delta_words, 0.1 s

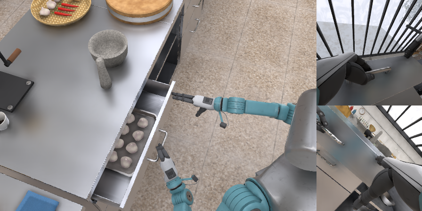R 123 1087 656, -53 83 19, -78 -56 28, 96, tips 15 -12 123, 27 143 97, 5 150 107. L -6 1074 457, -38 20 90, 27 96 -10, 0, tips 16 -44 123, 20 -57 124, 6 -46 123. Camera 1126, -1 85 53, 100 1 0

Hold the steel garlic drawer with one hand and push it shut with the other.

R left 46 away 15 tipnear 1 ccw 1 tipright 3t500500500i500501500m499506492 L left 37 up 1 away 12 tipaway 0 open 1t498472484i500521490m499506496
